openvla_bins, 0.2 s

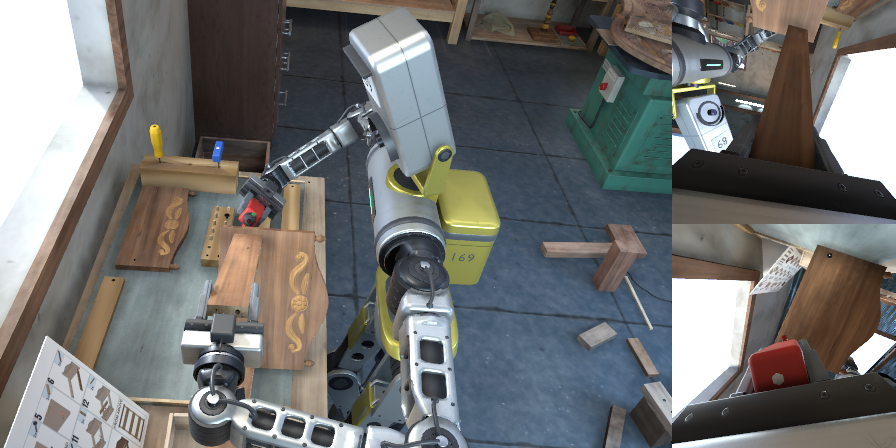R -210 -20 1460, -22 52 -83, 75 63 19, 42. L -162 104 924, -1 -69 72, -99 -7 -8, 60. Base. Camera 1166, 11 -74 -67

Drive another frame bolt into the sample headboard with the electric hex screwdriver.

127 125 139 128 128 128 74 128 128 128 128 128 128 116 128 128 128
